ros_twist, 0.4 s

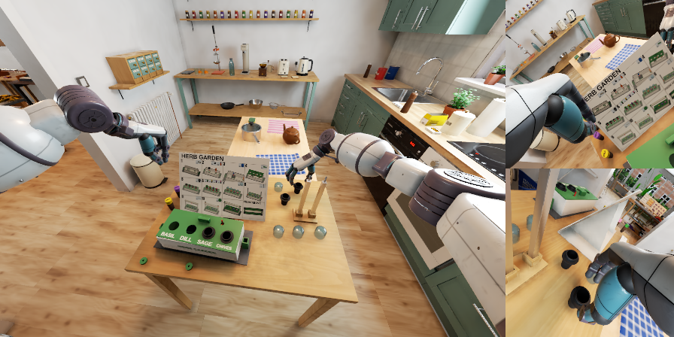R 819 -156 91, 0 0 -100, -21 98 0, 60, tips 22 18 153, 34 99 155, 9 98 154. L 602 396 344, 0 1 -100, -98 20 0, 0, tips 20 -49 152, 26 -65 155, 9 -54 86. Base. Camera 160 10 714, 75 9 -65, 12 -99 0

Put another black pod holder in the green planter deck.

right_twist: {linear: {x: -0.001, y: -0.001, z: -0.055}, angular: {x: 0.00, y: 0.00, z: 0.00}}
right_gripper: {position: 0.061}
right_thumb: {thumb_x: 0.000, thumb_y: 0.000, thumb_z: 0.000}
right_index: {index_x: 0.000, index_y: 0.000, index_z: 0.000}
right_middle: {middle_x: 0.000, middle_y: 0.000, middle_z: 0.000}
left_twist: {linear: {x: 0.000, y: 0.000, z: 0.000}, angular: {x: 0.00, y: 0.00, z: 0.00}}
left_gripper: {position: 0.000}
left_thumb: {thumb_x: 0.000, thumb_y: 0.000, thumb_z: 0.000}
left_index: {index_x: 0.000, index_y: 0.000, index_z: 0.000}
left_middle: {middle_x: 0.000, middle_y: 0.000, middle_z: 0.000}
cmd_vel: {linear: {x: 0.000, y: 0.000}, angular: {z: 0.000}}
